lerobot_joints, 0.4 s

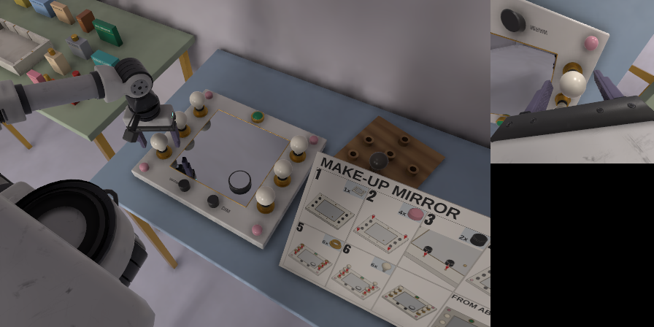R joints -96 100 103 123 89 74 124, 561 245 80, 0 1 -100, -51 86 1, 79. Torso joints 668. Base. Camera 239 -264 787, 44 33 -83, 52 -85 -6
{"j1.pos": -96.5, "j2.pos": 100.3, "j3.pos": 103.1, "j4.pos": 122.9, "j5.pos": 88.8, "j6.pos": 73.9, "j7.pos": 124.2, "grip.pos": 72, "t1.pos": 667.9, "forward.pos": 0.0, "left.pos": 0.0, "turn_left.pos": 0.0}

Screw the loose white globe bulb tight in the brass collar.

{"j1.pos": -96.6, "j2.pos": 100.5, "j3.pos": 102.7, "j4.pos": 123.1, "j5.pos": 88.4, "j6.pos": 74.1, "j7.pos": 124.3, "grip.pos": 72, "t1.pos": 668.0, "forward.pos": 0.0, "left.pos": 0.0, "turn_left.pos": 0.0}
